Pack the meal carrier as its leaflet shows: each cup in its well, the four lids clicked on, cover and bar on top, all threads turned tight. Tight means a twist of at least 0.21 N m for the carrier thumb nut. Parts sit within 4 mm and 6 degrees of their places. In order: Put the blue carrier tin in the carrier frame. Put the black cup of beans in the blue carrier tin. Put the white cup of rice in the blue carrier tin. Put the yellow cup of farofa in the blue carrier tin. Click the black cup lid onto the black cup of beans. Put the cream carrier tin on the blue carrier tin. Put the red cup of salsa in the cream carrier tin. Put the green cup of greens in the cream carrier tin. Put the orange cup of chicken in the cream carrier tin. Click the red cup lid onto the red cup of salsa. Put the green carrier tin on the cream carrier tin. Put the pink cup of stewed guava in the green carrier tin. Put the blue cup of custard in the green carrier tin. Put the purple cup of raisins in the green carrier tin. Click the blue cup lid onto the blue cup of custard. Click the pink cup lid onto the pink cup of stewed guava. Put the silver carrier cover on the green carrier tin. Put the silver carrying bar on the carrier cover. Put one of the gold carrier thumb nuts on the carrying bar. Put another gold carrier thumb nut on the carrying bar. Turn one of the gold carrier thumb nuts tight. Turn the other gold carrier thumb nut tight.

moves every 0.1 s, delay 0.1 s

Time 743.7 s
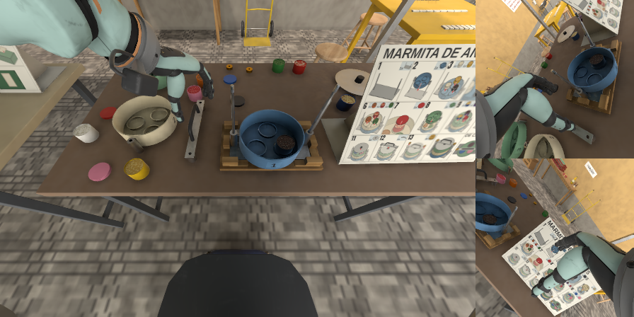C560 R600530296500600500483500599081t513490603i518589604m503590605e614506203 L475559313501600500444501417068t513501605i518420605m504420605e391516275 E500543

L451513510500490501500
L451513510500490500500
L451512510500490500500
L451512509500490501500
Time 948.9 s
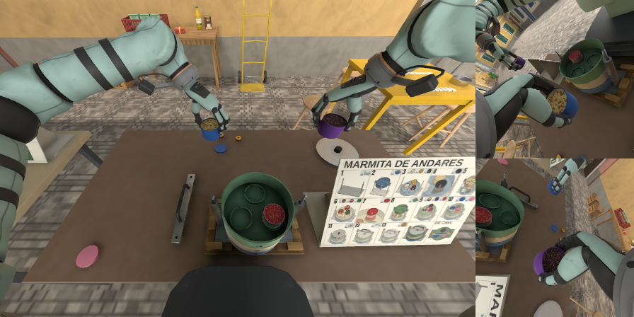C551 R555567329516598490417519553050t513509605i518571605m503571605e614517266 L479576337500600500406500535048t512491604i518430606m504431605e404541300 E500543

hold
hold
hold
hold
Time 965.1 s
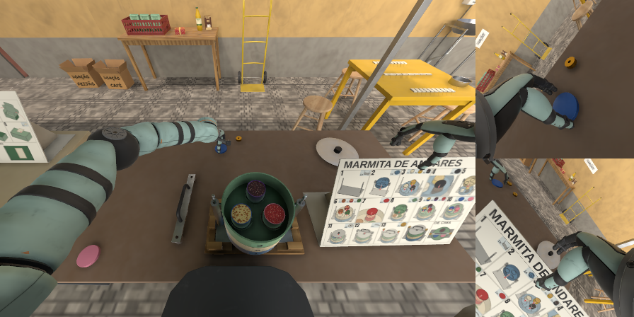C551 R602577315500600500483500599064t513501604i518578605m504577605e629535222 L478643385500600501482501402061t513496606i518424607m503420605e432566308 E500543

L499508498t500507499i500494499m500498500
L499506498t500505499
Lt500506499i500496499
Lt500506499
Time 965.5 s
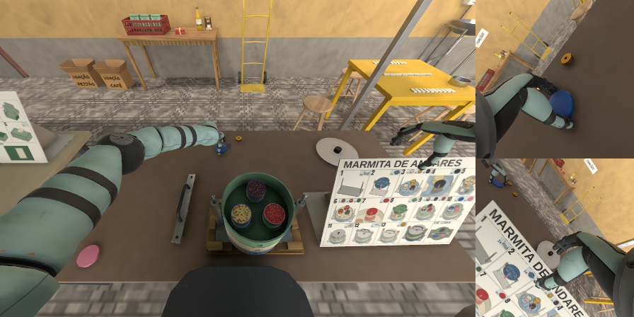C551 R602577315500600500483500598064t513501604i518578605m504577605e629535222 L478646385500600501482501402067t512499605i518419606m503419605e434569308 E500543

Lt500505499
hold
Lt500500499i500503500m500503500
Lt500493500i500508500m500508500
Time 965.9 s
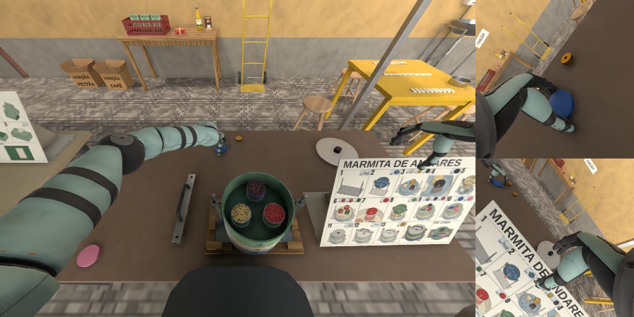C551 R602577316500600500483500599064t513501604i518578605m504577605e629535223 L478646385500600501482501402072t512503605i518419605m504419605e434570308 E500543

Lt500488500i500512500m500512500
Lt500492501i500501500m500505501
Lt501492500i500502500
Lt501487500i500506500m500502500
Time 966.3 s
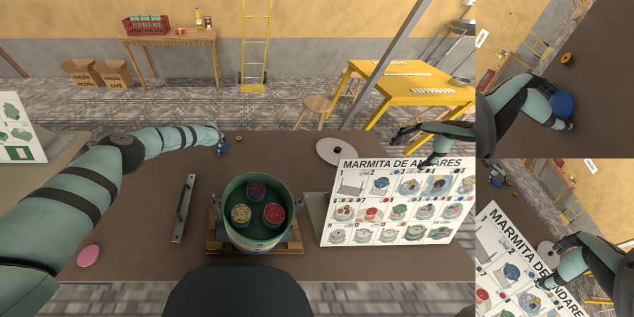C551 R602577316500600500483500598064t513501604i518578605m504577605e629535223 L478646385500600501482501402060t512499604i518426605m504426605e434570308 E500543

Lt501484500i500509500m500503500
Li500508500m500504500
Lt501485500i500508500m500505500
hold
L499502499
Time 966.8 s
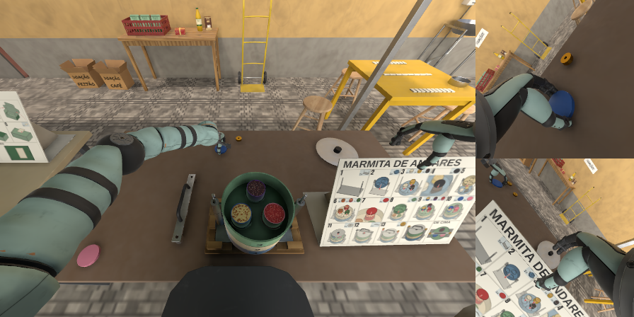C551 R602577316500600500483500598064t513501604i518578605m504577605e629535223 L478646385500600501482501402054t512495605i518429606m504428605e434570308 E500543

L499500499t501486499
L499499499
L499495499
L498489499500501500500
L499476498500506500500
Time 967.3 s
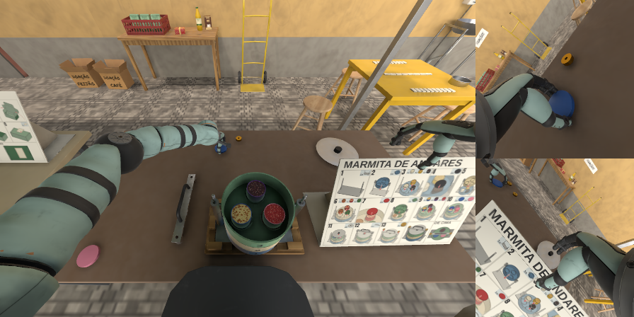C551 R602577315500600500483500598064t513501604i518578605m504577605e629535222 L478645384500600501482501402053t513494604i518429606m503428605e434569307 E500543

L500465496500511500500
L500460493500515499500e480475501
L501460490500518499500
L501463487500519500500
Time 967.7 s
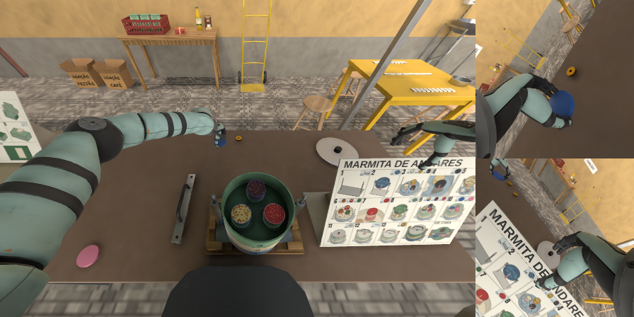C551 R602577315500600500483500598064t513501604i518578605m504577605e629535222 L478631383500600501465501406053t513494604i518429606m503428605e427560308 E500543

L502465485500519500500
L504468481499519500500
L504471477499519500500
L505474474499519499500
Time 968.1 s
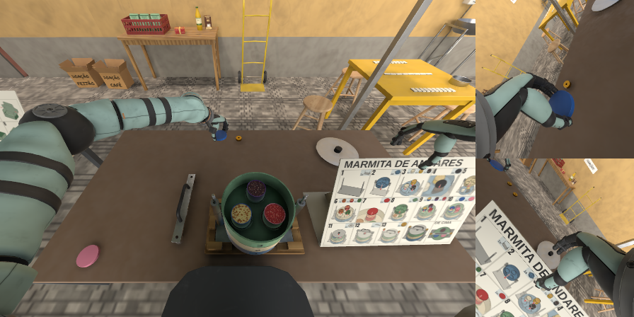C551 R602577315500600500483500598064t513501604i518578605m504577605e629535222 L480616376500600501440501420053t513494604i518429606m503428605e418552306 E500543

L506476472499519499500
L506479469499519500500
L506482466499520500500
L507484463499520499500e487495494
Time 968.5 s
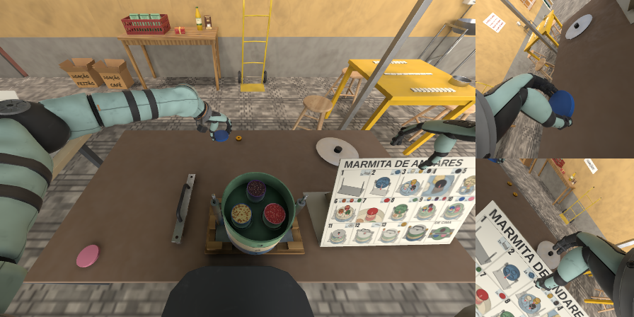C551 R602577315500600500483500598064t513501604i518578605m504577605e629535222 L483607364500600501419501441053t513494604i518429606m503428605e410549303 E500543

L508486460499519499500
L509488458499519500500
L509488457499519500500
L509489456499519500500
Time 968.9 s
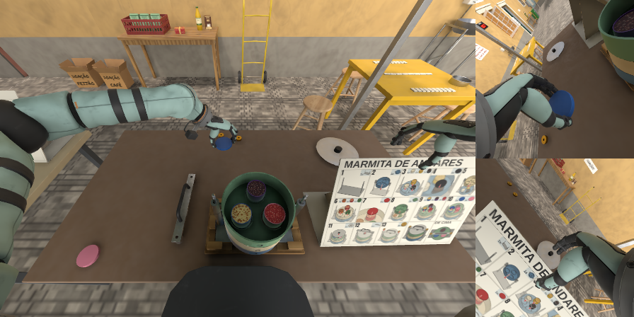C551 R602577315500600500483500598064t513501604i518578605m504577605e629535222 L487602347501600501406501466053t513494604i518429606m503428605e404546301 E500543

L509489456499519500500
L509489457499519500500
L509488457499520500500
L509488457499520500500e503496501
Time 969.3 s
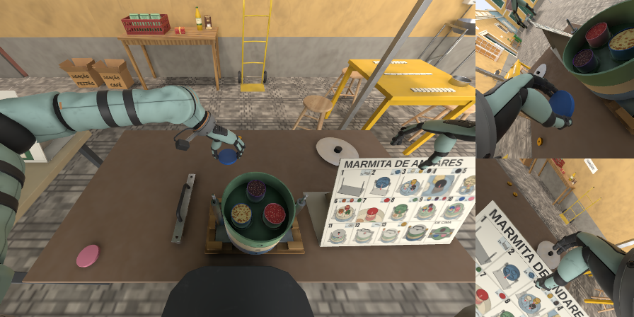C551 R602577315500600500483500598064t513501604i518578605m504577605e629535222 L491597328501600501400501494053t513494604i518429606m503428605e401545299 E500543

L509489458499519500500e502496501
L508490459499519500500e506499503
L508491462499519500500e507500504
L507493465499519500500e509501505
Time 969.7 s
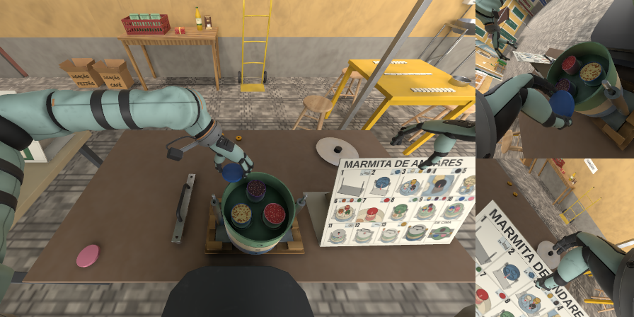C551 R602577315500600500483500598064t513501604i518578605m504577605e629535222 L495593311501600501403500523053t513494604i518429606m503428605e402544299 E500543

L506495468499519500500e511504506
L506496471499519500500e510503506
L506499473499518500500
L506506471499517500500
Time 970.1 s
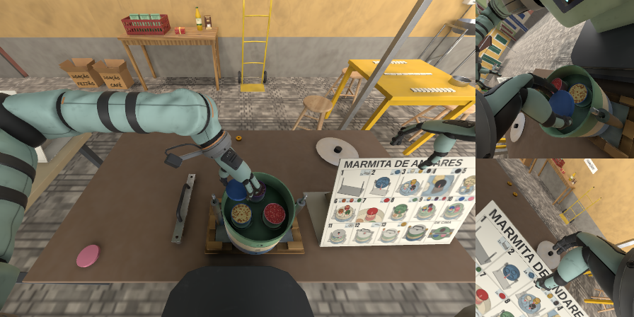C551 R602577315500600500483500599064t513501604i518578605m504577605e629535222 L498592298500600500413500549053t513494604i518429606m503428605e406544302 E500543

L505512470499514499500
L503513481500509499500i499509499
L500512492500504500500
L499507498
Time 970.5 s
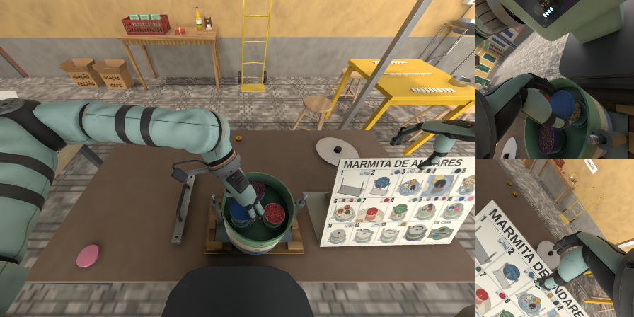C551 R602577315500600500483500599064t513501604i518578605m504577605e629535222 L500597288501600500423501564053t513494604i518429606m503428605e411548304 E500543

hold
hold
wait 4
L498499500
hold
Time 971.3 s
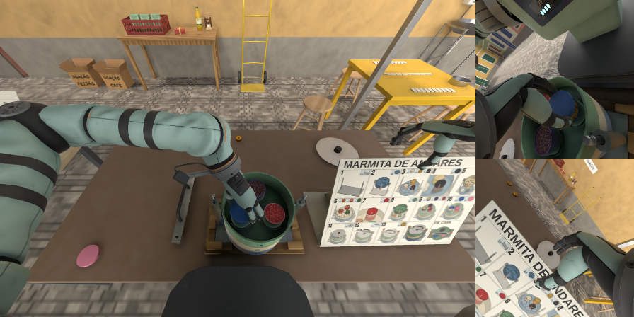C551 R602577315500600500483500599064t513501604i518578605m504577605e629535222 L500598288501600499423501564053t513494604i518429605m503428605e411550304 E500543

L499499499
hold
hold
L499502499
L499506500
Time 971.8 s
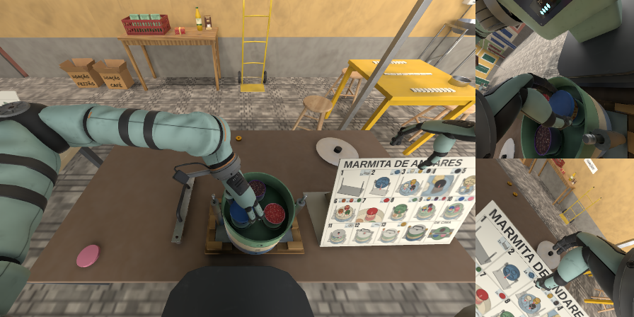C551 R602577315500600500483500598064t513501604i518578605m504577605e629535222 L500599288501600499423501564053t513494604i518429605m503428605e411550304 E500543

L499508500
L499508499
L499507499
L499506499
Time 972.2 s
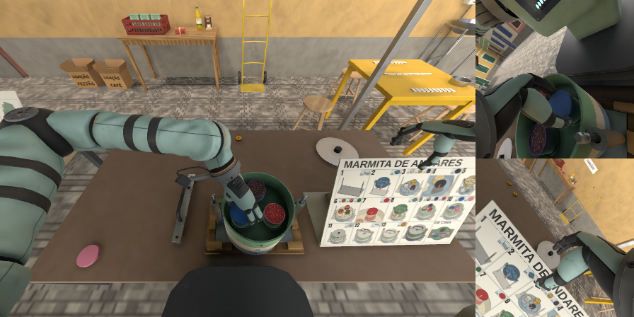C551 R602577315500600500483500598064t513501604i518578605m504577605e629535222 L500602289501600499423501564053t513494604i518429605m503428605e411552304 E500543

hold
hold
hold
Lt500494500i499504500m501502500
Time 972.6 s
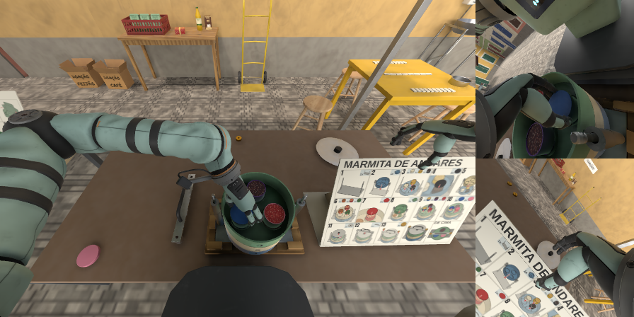C551 R602577315500600500483500598064t513501604i518578605m504577605e629535222 L500604289501600499423501564053t513494604i518429605m503428605e411554304 E500543

Lt501500500i500501500m500501500
Lt500501500i500499500m500499500
Lt500501500i500498500m500498500
Lt500501500i500497500m500497500
Lt500502500i500497500m500497500
Lt500503500i500497500m500497500
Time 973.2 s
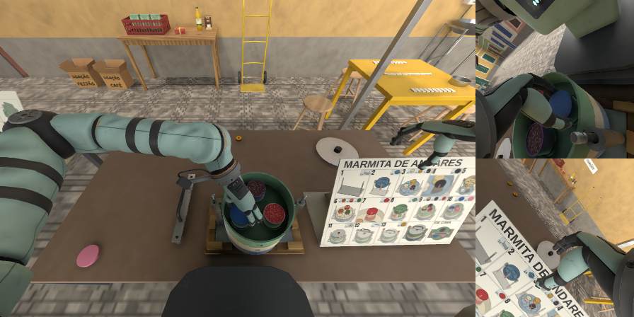C551 R602577315500600500483500599064t513501604i518578605m504577605e629535222 L500604289501600499423501564058t513497604i518426605m503426605e411554304 E500543

Lt500502500
hold
Li500499500
L499497499
L499493499
L499491499
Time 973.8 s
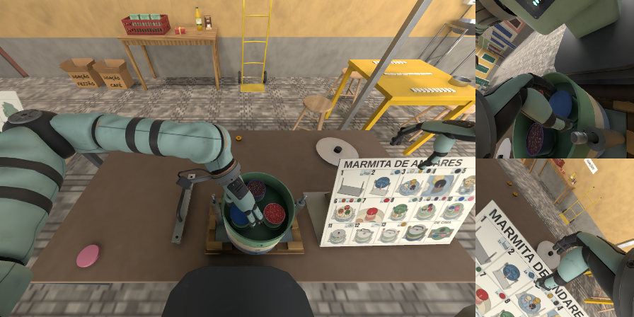C551 R602577315500600500483500598064t513501604i518578605m504577605e629535222 L500604289501600499423501564063t513499604i518423605m503423605e411554304 E500543

L499490499
L499492499
hold
L499498499
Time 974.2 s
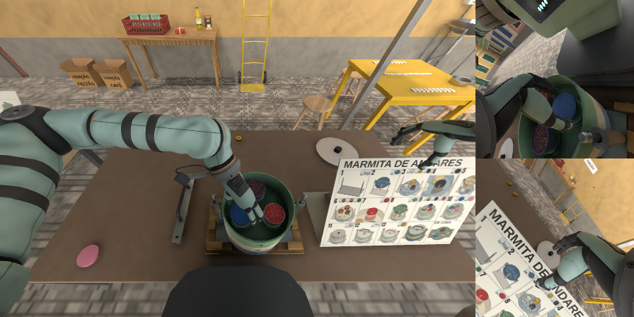C551 R602577315500600500483500598064t513501604i518578605m504577605e629535222 L500600289501600499423501564063t513499604i518423605m503423605e411551304 E500543

hold
hold
L500497500t500494500i500505500m500505500
L502495501t500488500i500511500m500511500
Lt500488500i500512500m500512500
